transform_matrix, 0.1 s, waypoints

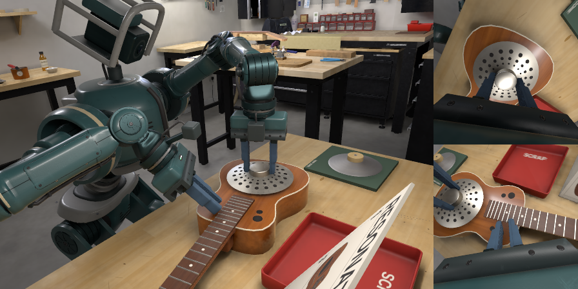R 385 -274 76, 63 18 -76, 28 -96 1, 14. L 446 -134 84, 0 -1 -100, 100 2 0, 45. Base. Camera 561 -737 410, -30 87 -40, 95 30 -7
right matrix: 0.728 0.281 0.625 0.385 0.220 -0.960 0.176 -0.274 0.650 0.010 -0.760 0.076; gripper: 0.014
left matrix: -0.025 1.000 -0.002 0.446 1.000 0.025 -0.010 -0.134 -0.010 -0.002 -1.000 0.084; gripper: 0.045
base: 0.000 0.000 0.000

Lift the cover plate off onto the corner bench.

right matrix: 0.733 0.284 0.618 0.386 0.223 -0.959 0.177 -0.274 0.643 0.008 -0.766 0.076
left matrix: -0.092 0.996 -0.001 0.446 0.996 0.091 -0.009 -0.134 -0.009 -0.002 -1.000 0.093; gripper: 0.034
base: 0.001 0.000 0.000
